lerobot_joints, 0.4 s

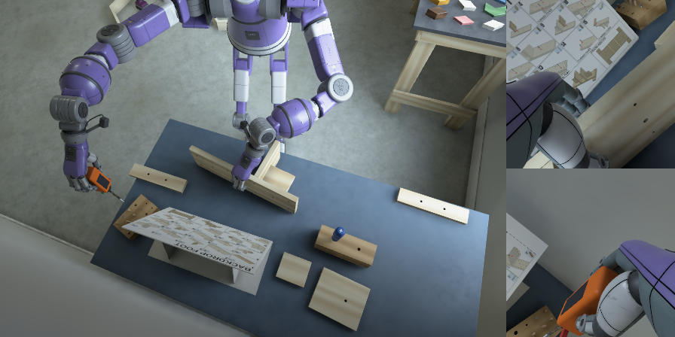R joints 125 39 -84 42 80 -64 9, 718 -377 335, 3 0 -100, 99 -10 3, 35, tips 14 26 124, 21 76 125, 4 77 125, -12 73 121. L joints 85 28 -67 90 47 -63 26, 583 26 109, 0 0 -100, -85 53 1, 44, tips 15 -17 125, 21 -76 126, 4 -76 125, -12 -77 121. Torso joints 425. Base. Camera 1024 199 1194, -40 -12 -91, -12 99 -8
{"right_j1.pos": 124.6, "right_j2.pos": 39.4, "right_j3.pos": -83.7, "right_j4.pos": 42.5, "right_j5.pos": 80.1, "right_j6.pos": -63.8, "right_j7.pos": 9.5, "right_grip.pos": 37, "right_thumb_x.pos": 14.0, "right_thumb_y.pos": 26.2, "right_thumb_z.pos": 123.7, "right_index_x.pos": 21.0, "right_index_y.pos": 75.9, "right_index_z.pos": 125.2, "right_middle_x.pos": 4.2, "right_middle_y.pos": 76.7, "right_middle_z.pos": 125.4, "right_ring_x.pos": -12.5, "right_ring_y.pos": 73.0, "right_ring_z.pos": 121.5, "left_j1.pos": 85.0, "left_j2.pos": 27.9, "left_j3.pos": -67.1, "left_j4.pos": 90.4, "left_j5.pos": 47.0, "left_j6.pos": -62.7, "left_j7.pos": 26.1, "left_grip.pos": 46, "left_thumb_x.pos": 15.2, "left_thumb_y.pos": -17.1, "left_thumb_z.pos": 124.6, "left_index_x.pos": 20.8, "left_index_y.pos": -76.5, "left_index_z.pos": 125.7, "left_middle_x.pos": 3.8, "left_middle_y.pos": -76.0, "left_middle_z.pos": 125.4, "left_ring_x.pos": -12.3, "left_ring_y.pos": -76.5, "left_ring_z.pos": 121.2, "t1.pos": 424.8, "forward.pos": 0.0, "left.pos": 0.0, "turn_left.pos": 0.0}

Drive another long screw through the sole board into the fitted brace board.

{"right_j1.pos": 124.7, "right_j2.pos": 39.4, "right_j3.pos": -83.8, "right_j4.pos": 42.6, "right_j5.pos": 80.1, "right_j6.pos": -63.9, "right_j7.pos": 9.6, "right_grip.pos": 21, "right_thumb_x.pos": 19.5, "right_thumb_y.pos": 74.9, "right_thumb_z.pos": 96.8, "right_index_x.pos": 20.2, "right_index_y.pos": 44.4, "right_index_z.pos": 114.7, "right_middle_x.pos": 4.5, "right_middle_y.pos": 57.8, "right_middle_z.pos": 119.3, "right_ring_x.pos": -11.2, "right_ring_y.pos": 69.5, "right_ring_z.pos": 120.5, "left_j1.pos": 82.9, "left_j2.pos": 27.5, "left_j3.pos": -67.6, "left_j4.pos": 88.8, "left_j5.pos": 45.3, "left_j6.pos": -60.3, "left_j7.pos": 25.7, "left_grip.pos": 46, "left_thumb_x.pos": 15.5, "left_thumb_y.pos": -17.1, "left_thumb_z.pos": 124.8, "left_index_x.pos": 20.9, "left_index_y.pos": -76.6, "left_index_z.pos": 125.7, "left_middle_x.pos": 3.8, "left_middle_y.pos": -76.2, "left_middle_z.pos": 125.5, "left_ring_x.pos": -12.3, "left_ring_y.pos": -76.4, "left_ring_z.pos": 121.1, "t1.pos": 424.9, "forward.pos": 0.0, "left.pos": 0.0, "turn_left.pos": 0.0}
